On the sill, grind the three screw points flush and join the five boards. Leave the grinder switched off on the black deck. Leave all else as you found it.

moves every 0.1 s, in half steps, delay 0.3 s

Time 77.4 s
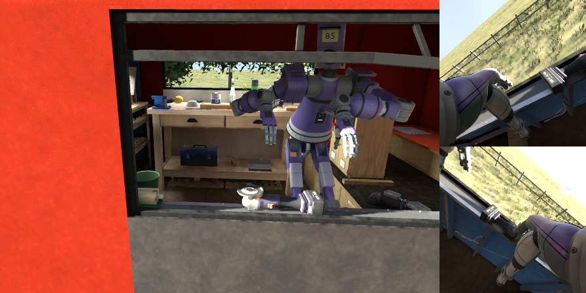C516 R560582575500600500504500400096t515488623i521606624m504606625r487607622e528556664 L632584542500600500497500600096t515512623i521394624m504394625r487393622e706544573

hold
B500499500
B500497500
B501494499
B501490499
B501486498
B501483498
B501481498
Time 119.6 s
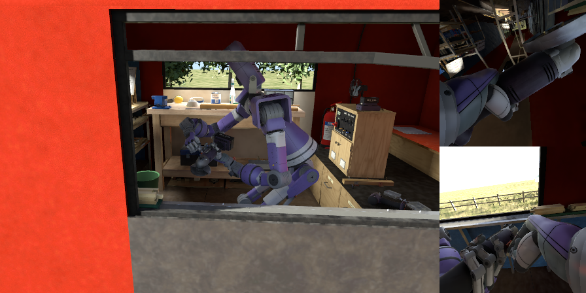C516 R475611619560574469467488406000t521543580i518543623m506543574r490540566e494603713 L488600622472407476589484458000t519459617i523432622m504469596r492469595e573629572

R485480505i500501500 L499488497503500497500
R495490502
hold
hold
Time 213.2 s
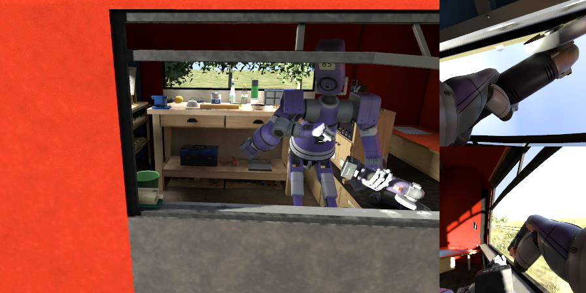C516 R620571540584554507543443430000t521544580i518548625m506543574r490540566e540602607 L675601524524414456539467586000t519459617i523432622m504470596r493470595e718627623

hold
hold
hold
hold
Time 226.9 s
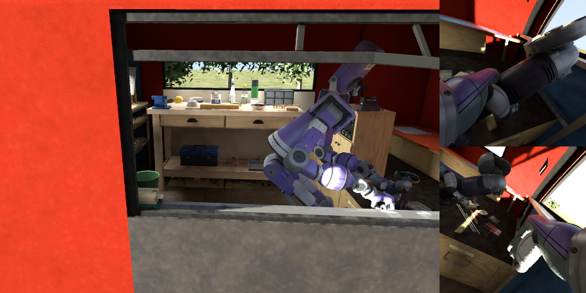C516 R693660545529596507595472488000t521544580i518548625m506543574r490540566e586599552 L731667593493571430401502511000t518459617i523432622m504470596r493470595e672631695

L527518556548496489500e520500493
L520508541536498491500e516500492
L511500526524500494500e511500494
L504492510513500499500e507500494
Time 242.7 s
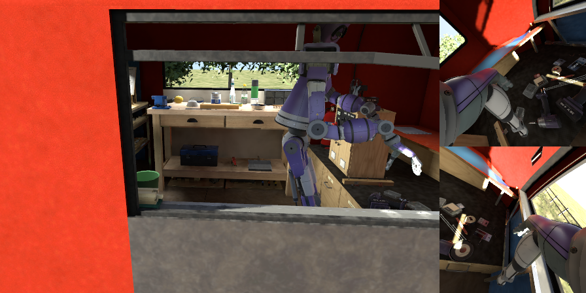C516 R713611559501600499592499461096t515488623i521603625m504606625r488607622e616570581 L757609683500600500408500538096t515509624i521398625m504398625r487397622e683542745

hold
hold
hold
L502496501500500500500 B499498496
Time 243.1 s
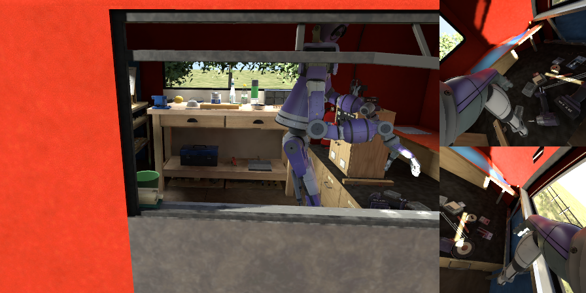C516 R712612559499600500592500461096t515488623i521603625m504606625r488607622e616570582 L756610683500600500408499538096t515509624i521398625m504398625r487397622e682542744

B495495486
B489490473
B483484460
B478480448
B474477439
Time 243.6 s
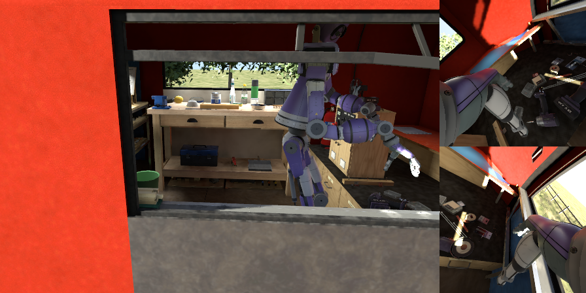C516 R710612557499600500592501460096t515488623i521603625m504606625r488607622e614570581 L756610681499600500408499540096t515509624i521398625m504398625r487397622e683542743

B471474431
B469472427
B468471423
B469472425
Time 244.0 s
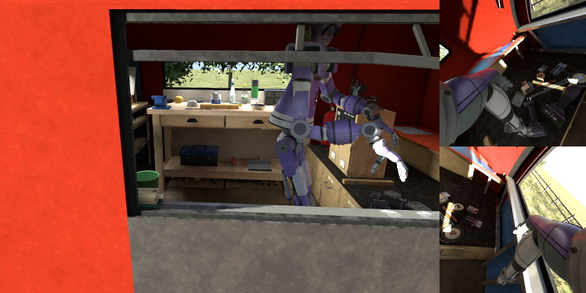C516 R684612543499600500585501447096t515488623i521603625m504606625r488607622e593570581 L748609658499600501415499553096t515509624i521398625m504398625r487397622e686542731

B469473427
B472476433
B476479442
B480481450
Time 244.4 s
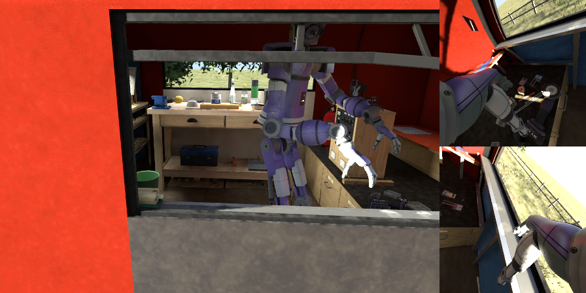C516 R642612529499600500571500429096t515488623i521604625m504606625r488607622e562570586 L730609627500600501429499570096t515509624i521398625m504398625r487397622e685542711

B485486463
B490491476
B496496490
B499497494
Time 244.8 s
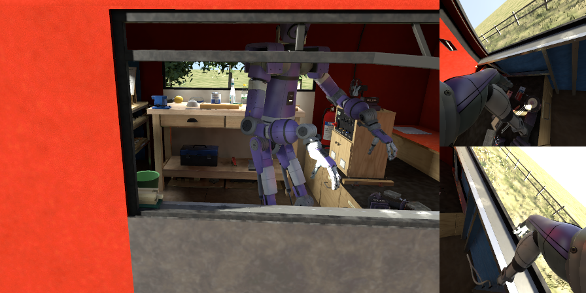C516 R607612525500600500557500418096t515488623i521604625m504606625r488607622e539570595 L712609605500600501442499582096t515509624i521398625m504398625r487397622e683542696

R503500499 B499493488
B498487478
B496481468
L496498499 B495476458
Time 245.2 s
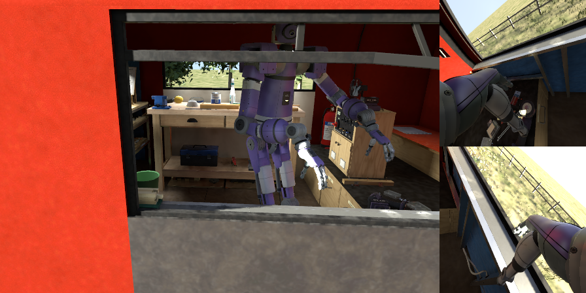C516 R598612525499600500553500415096t515488623i521604625m504606625r488607622e533570598 L706609600500600500447500584096t515509624i521398625m504398625r487397622e681542692

B494472450
B493469445
B493466440
B492464437
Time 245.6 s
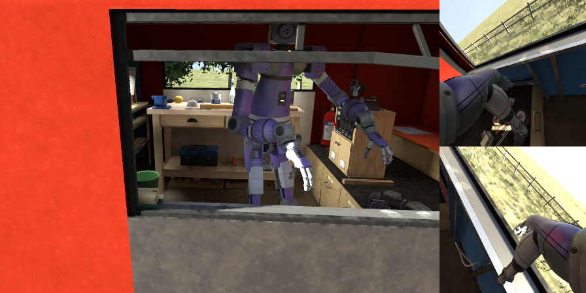C516 R581612521499600500545500411096t515488623i521604625m504606625r488607622e522570600 L695609587500600501454499589096t515509624i521398625m504398625r487397622e678542681

B492464437
B492464437
B492466439
B492467441
